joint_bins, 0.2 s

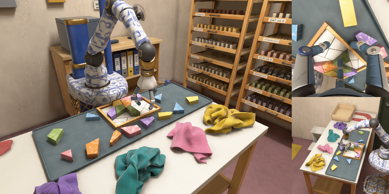R joints -31 27 -29 104 16 53 69, 504 61 72, 0 0 -100, 27 -96 0, 60, tips 0 -38 147, 33 19 146, -33 19 146. Torso joints 496. Base. Camera 1124 -415 531, -70 53 -48, 60 80 -1

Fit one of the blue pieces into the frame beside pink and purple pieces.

115 147 129 98 135 140 167 108 128 128 128 128 128 128 128 128 128 128 128 128 128
